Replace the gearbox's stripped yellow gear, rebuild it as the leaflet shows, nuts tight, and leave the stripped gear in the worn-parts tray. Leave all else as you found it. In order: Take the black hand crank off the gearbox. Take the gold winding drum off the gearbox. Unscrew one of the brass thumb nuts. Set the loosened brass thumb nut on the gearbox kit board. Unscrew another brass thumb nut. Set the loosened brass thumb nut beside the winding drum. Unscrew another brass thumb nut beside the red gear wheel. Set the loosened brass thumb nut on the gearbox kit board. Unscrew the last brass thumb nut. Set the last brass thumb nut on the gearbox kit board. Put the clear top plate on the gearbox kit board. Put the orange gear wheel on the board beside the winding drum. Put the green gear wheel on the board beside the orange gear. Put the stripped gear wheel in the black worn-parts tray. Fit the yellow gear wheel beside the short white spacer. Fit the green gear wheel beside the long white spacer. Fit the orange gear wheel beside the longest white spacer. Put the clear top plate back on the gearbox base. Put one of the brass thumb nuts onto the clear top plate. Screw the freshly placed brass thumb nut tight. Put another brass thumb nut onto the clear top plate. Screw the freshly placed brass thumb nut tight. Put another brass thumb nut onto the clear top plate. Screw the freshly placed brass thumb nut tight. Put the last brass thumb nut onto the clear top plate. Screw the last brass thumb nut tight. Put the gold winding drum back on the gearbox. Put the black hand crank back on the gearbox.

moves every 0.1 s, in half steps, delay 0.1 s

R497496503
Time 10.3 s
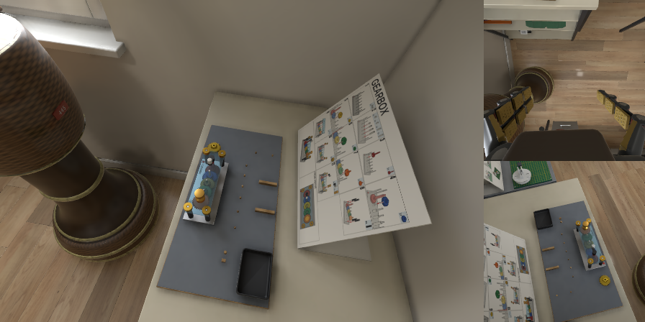C555 R385590267500600500491500400132e356442330

R499496501 B503498500
B511494500
B520489500
B528485500
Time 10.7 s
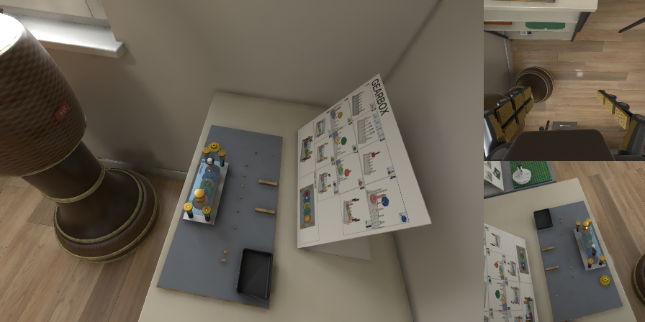C555 R388590264500600499491499400132e360443326

B532483500
B533482501
B530483501
B523487500
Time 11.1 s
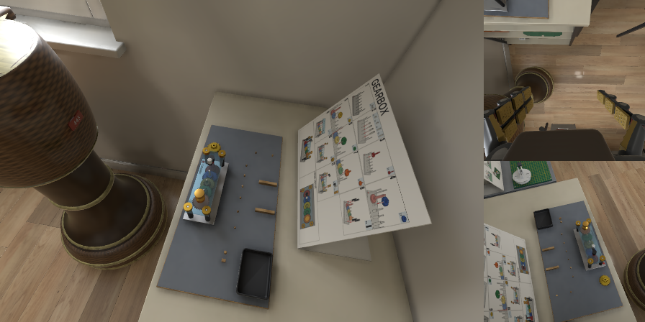C555 R403591254500600500491500400132e373442318

B514493500
hold
hold
hold
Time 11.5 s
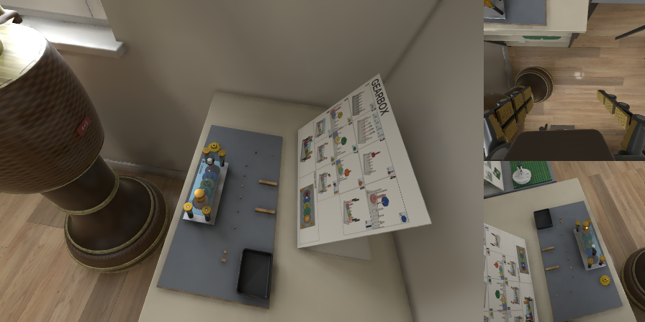C555 R405590253500600500491500400132e376442316

hold
hold
hold
hold
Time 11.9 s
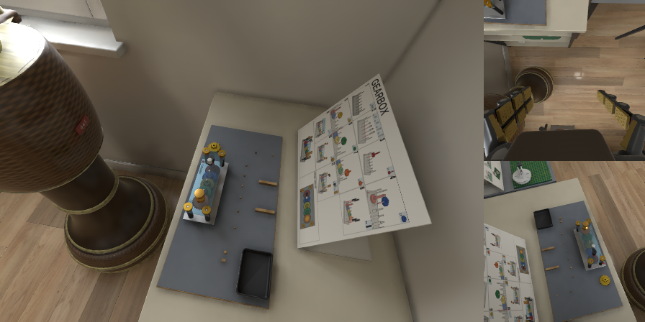C555 R406590253500600500491500400132e376442316

hold
hold
hold
R505498509500508500460
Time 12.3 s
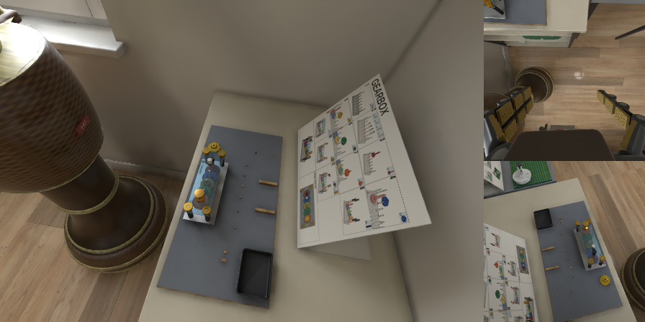C555 R405590253500600500491500400132e376442316

R513496518500518500460
R525496531500526500460
R537496545500534500500
R553496562500538500500
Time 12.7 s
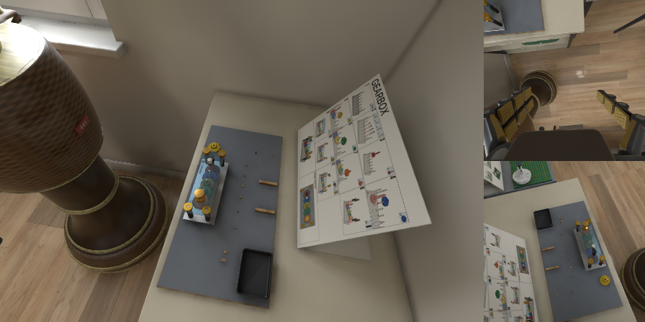C555 R411590259500600500471499404126e379441319

R567496574501540499460
R575496583501538499460
R580498589501538499460
R581498591501538499460
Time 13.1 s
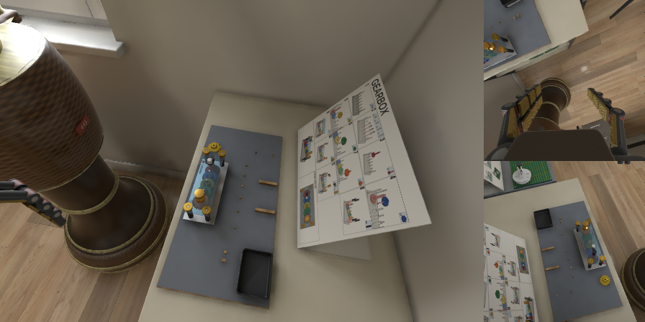C555 R428590276499600499444499417092e386440328

R583498592501540499460
R583496592501540499460
R583496592501538499467
R584496591501538499500
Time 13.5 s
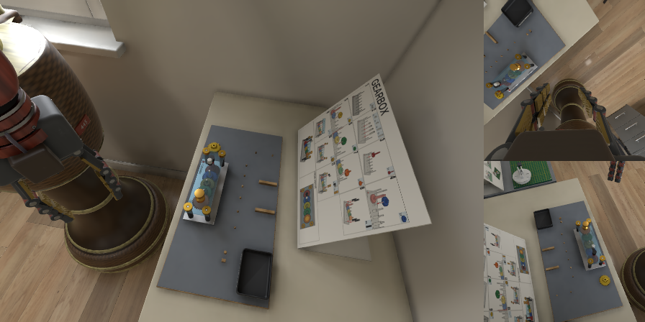C555 R446590296499600499422499437055e394440337

R584498591501540499500
R584500591502540496500
R583506592502538496500
R583520592501538499500
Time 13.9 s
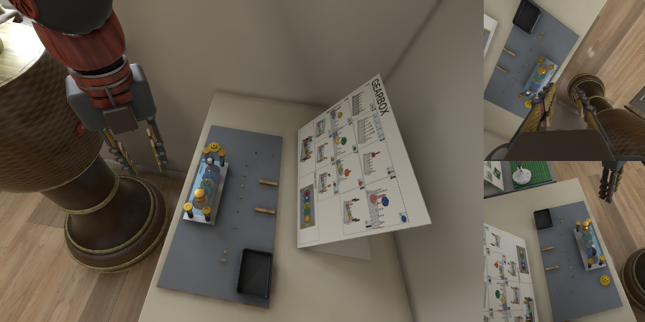C555 R465591316499600499407499463040e403442345

R583532590501540499500
R579550585501540499500
R572558578503540497500
R557556564502540496500
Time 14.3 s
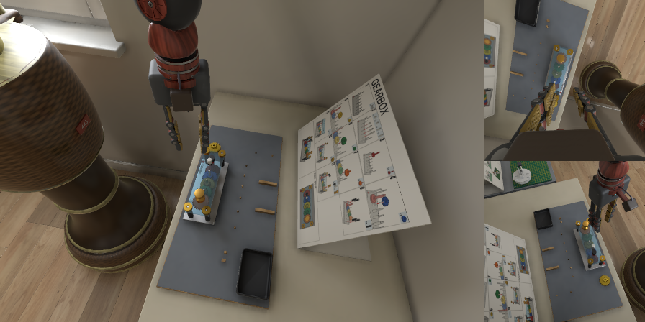C555 R482601334499600499400498493040e419451352

R544544549500538497500
R528528531500530497500
R516514518502520496500
R507504507503510497500
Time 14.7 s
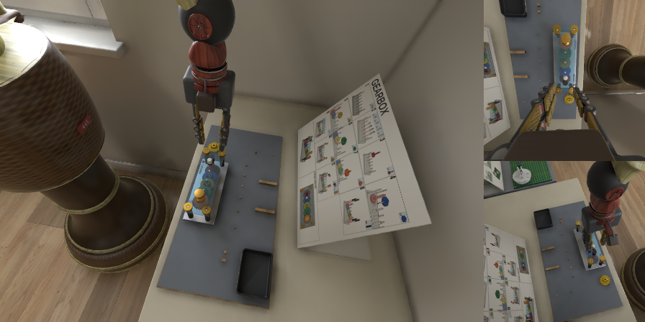C555 R490609343500600499401500516040e426457355

R500498500501504499500
hold
hold
hold
hold
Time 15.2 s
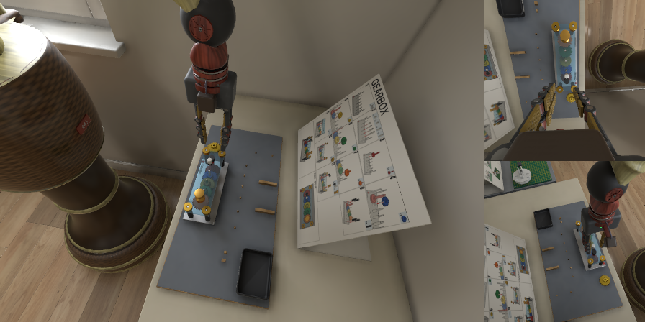C555 R490609343500600500402500517040e426457355

R497496500
R496494498
hold
R497496500
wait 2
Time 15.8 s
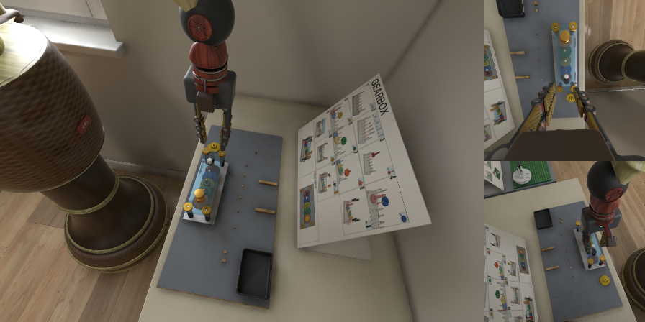C555 R490609343500600500402500517040e426457355

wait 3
R495498497500500500488
R493500495
R489510494
R488520492
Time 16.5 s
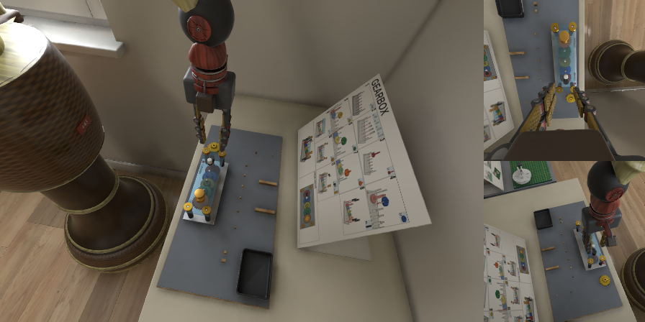C555 R489609342500600500402500517040e426457354

R489536494
R495548497
R496552498
R499544499
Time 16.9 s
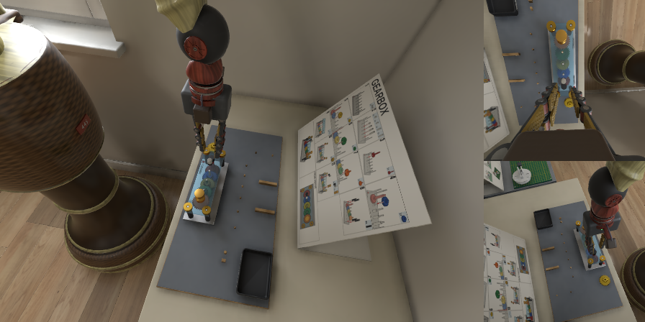C555 R488619341500600500402500517028e431463353

R497528500
R494516500500500500480
hold
R499500499
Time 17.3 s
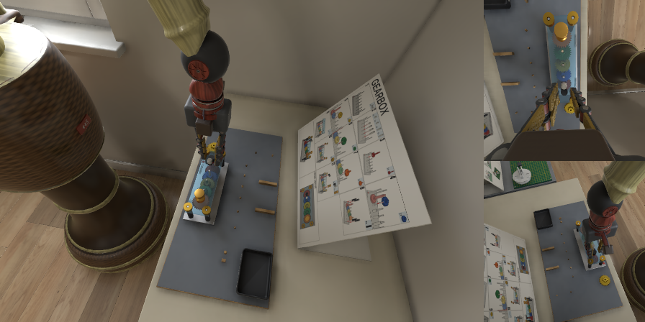C555 R487625341499600500402499517028e433467352

hold
hold
R497496500
hold
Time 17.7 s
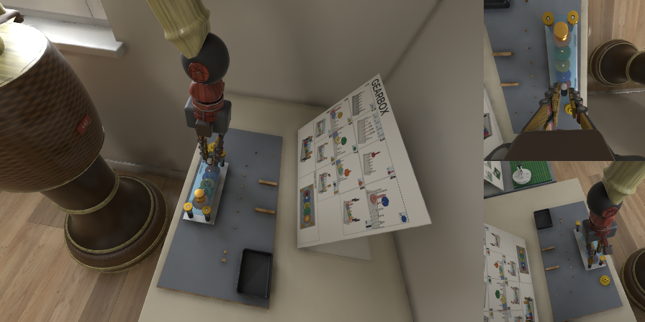C555 R488625341499600500402499517016e433467352

hold
hold
hold
hold
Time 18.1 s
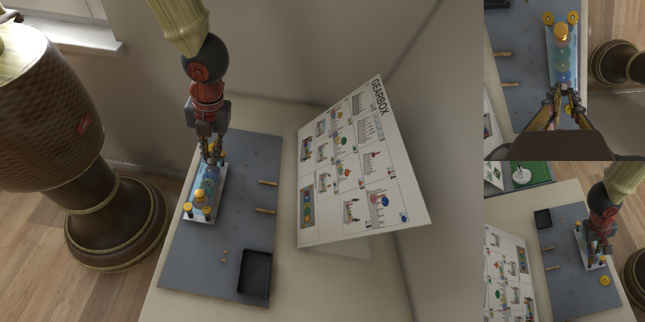C555 R488625341500600500402500517014e433467352

hold
R497488500
R497476500
R497460500
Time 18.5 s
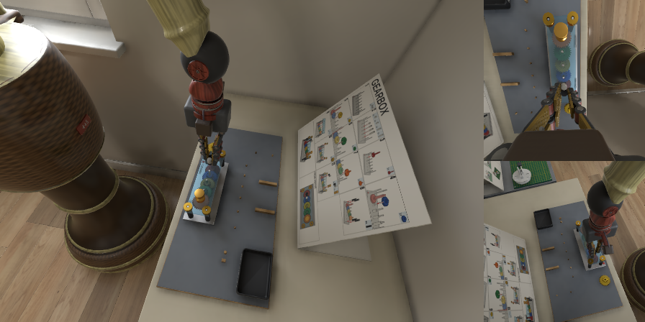C555 R488623341499600500402499517014e432465353

R499452499
R502464487
R504480472
R508492449500500500500
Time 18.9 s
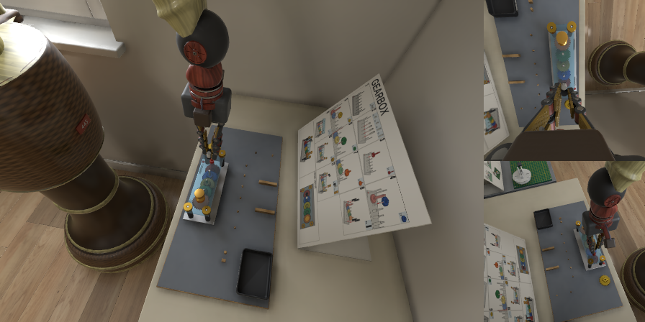C555 R488616338499600500402499517014e429461352

R514496429
R518498406
R519498389
R521506379
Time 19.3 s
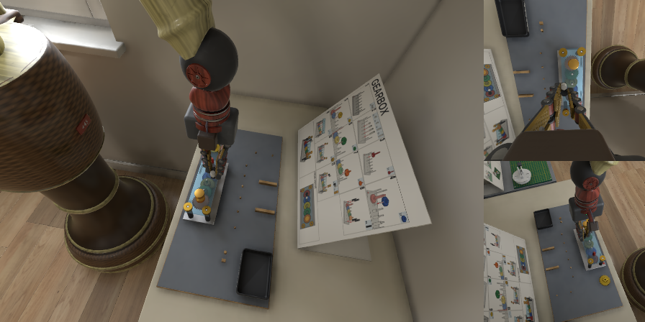C555 R492616319499600500401499517014e430465341

R522516375
R521534382
R518546395
R514552417
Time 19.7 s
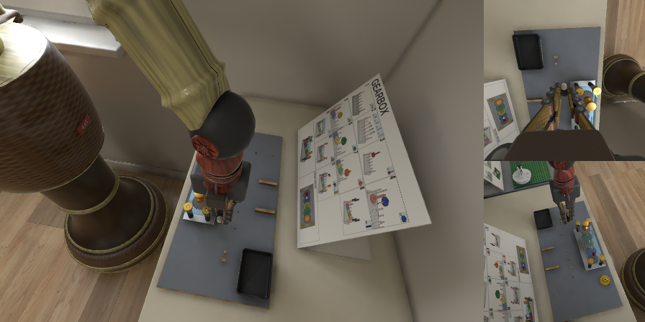C555 R497623293499600501402499517014e434477326

R512548438
R506534462
R501518483
R499504496
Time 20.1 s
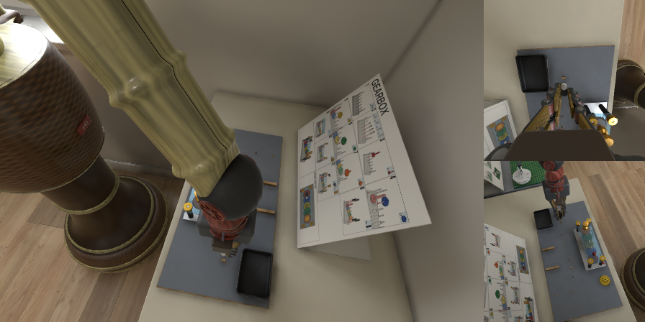C555 R499632283500600500401500517014e436486320

hold
hold
hold
hold
hold
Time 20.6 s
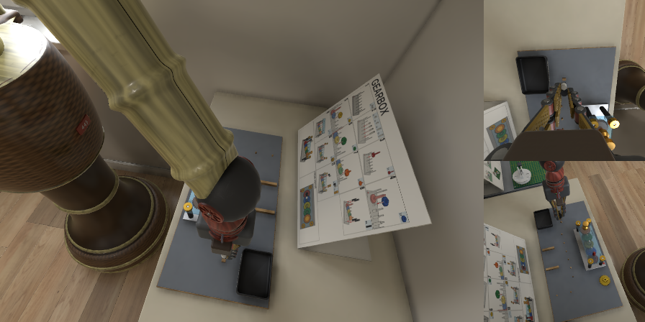C555 R499632283500600500402500517014e436487320

R498496504
R500496506
hold
hold
hold
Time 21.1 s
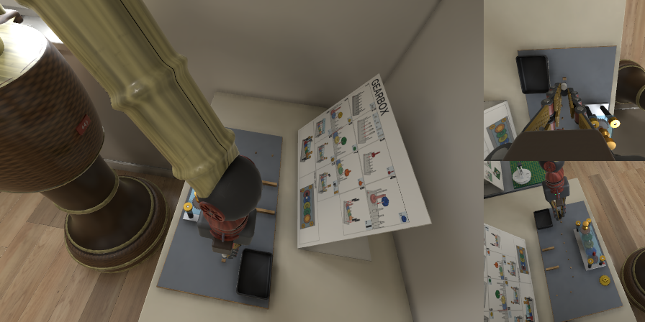C555 R499632283500600500401500517014e436487320

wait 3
R496498501
R494502500
R494506500
R496506501
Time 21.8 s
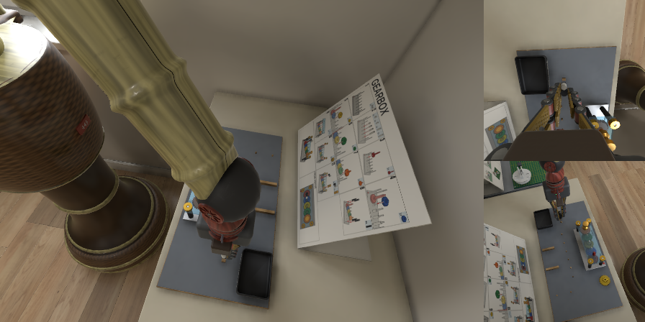C555 R499633283500600500401500517014e436487320

R499506501
R499506501
R499506501
R499506501
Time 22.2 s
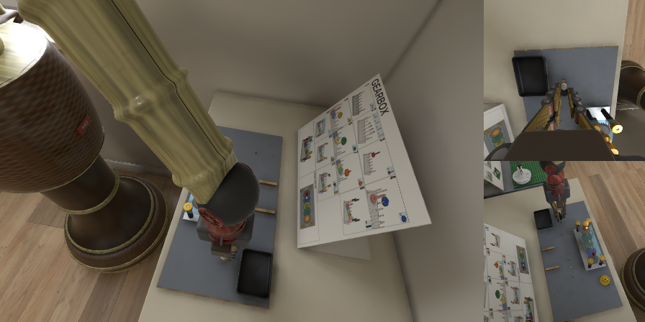C555 R499636283500600500402500517014e437489319

R499506501
R497506503
R498506504
R500508503
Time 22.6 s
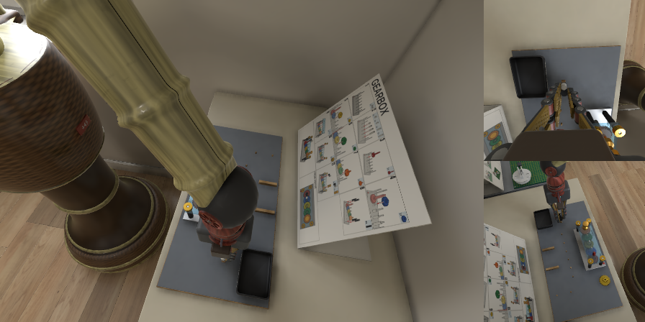C555 R499638283500600500402500517014e437491319

R499508501
R499506501
R499504501
R497506503
